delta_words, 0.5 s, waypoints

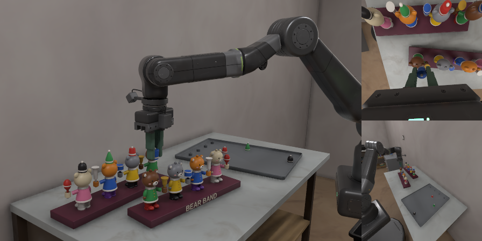R -65 281 892, 0 100 0, 56 0 83, 22. Base. Camera 458, 0 21 98, 100 -2 0

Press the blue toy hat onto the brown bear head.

R left 11 down 21 near 14 tipaway 0 close 6 B500500500
